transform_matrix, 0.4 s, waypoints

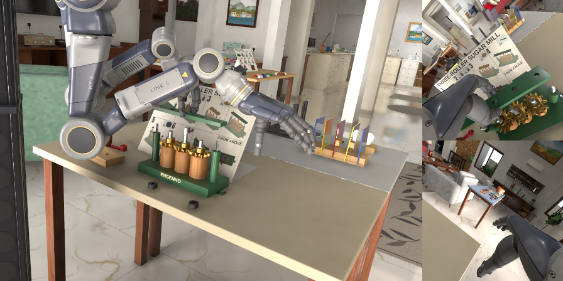R 462 -382 243, 31 -14 -94, 66 -68 32, 96, tips 15 -12 123, 21 106 124, 4 106 125, -13 107 122, -28 104 102. L 398 50 216, 0 0 -100, -83 -55 0, 30, tips 15 -25 124, 23 -69 125, 7 -69 125, -10 -42 56, -22 -41 51. Base. Camera 3 -998 479, 40 87 -30, 91 -39 10
right matrix: 0.686 0.657 0.313 0.462 0.717 -0.682 -0.142 -0.382 0.121 0.322 -0.939 0.243; gripper: 0.096; thumb: 0.015 -0.012 0.123; index: 0.021 0.106 0.124; middle: 0.004 0.106 0.125; ring: -0.013 0.107 0.122; little: -0.028 0.104 0.102
left matrix: 0.555 -0.832 0.004 0.398 -0.832 -0.555 0.000 0.050 0.002 -0.003 -1.000 0.216; gripper: 0.030; thumb: 0.015 -0.025 0.124; index: 0.023 -0.069 0.125; middle: 0.007 -0.069 0.125; ring: -0.010 -0.042 0.056; little: -0.022 -0.041 0.051
base: 0.000 0.000 0.000

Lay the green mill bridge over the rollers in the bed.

right matrix: 0.686 0.657 0.314 0.461 0.718 -0.682 -0.142 -0.383 0.121 0.322 -0.939 0.243
left matrix: 0.553 -0.833 0.003 0.395 -0.833 -0.553 -0.006 0.021 0.007 0.001 -1.000 0.195; gripper: 0.015; thumb: 0.019 -0.062 0.108; index: 0.022 -0.050 0.119; middle: 0.005 -0.049 0.116; ring: -0.010 -0.042 0.057; little: -0.021 -0.041 0.051
